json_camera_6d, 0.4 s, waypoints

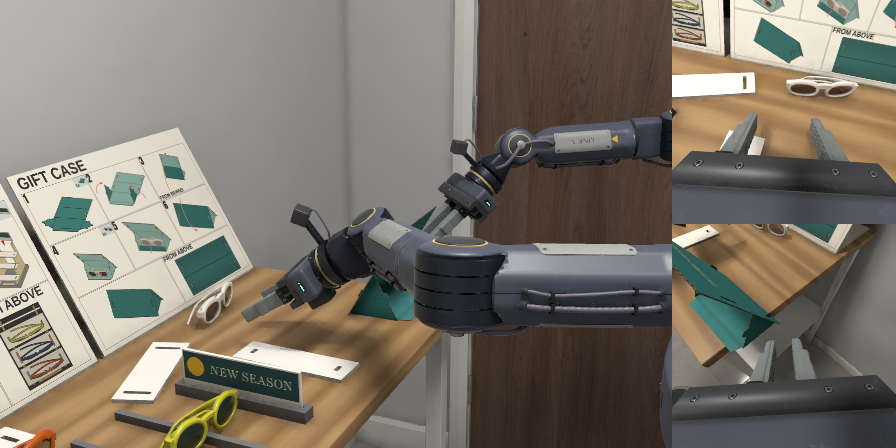R 174 19 1574, -70 71 -2, -38 -35 86, 20. L -115 122 1314, -79 46 42, 31 -30 90, 66. Base. Camera 554, -3 -96 -29
{"right": {"position": [0.174, 0.019, 1.574], "rotation": [-0.600, -0.614, -0.513, -0.379, -0.347, 0.858], "gripper": 0.020}, "left": {"position": [-0.115, 0.122, 1.314], "rotation": [-0.536, -0.839, -0.091, 0.311, -0.296, 0.903], "gripper": 0.066}, "base": [0.000, 0.000, 0.000]}

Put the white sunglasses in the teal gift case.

{"right": {"position": [0.160, 0.021, 1.582], "rotation": [-0.312, -0.644, -0.698, -0.603, -0.434, 0.670], "gripper": 0.020}, "left": {"position": [-0.175, 0.139, 1.376], "rotation": [-0.510, -0.849, -0.135, 0.232, -0.287, 0.929], "gripper": 0.066}, "base": [0.000, 0.000, 0.000]}
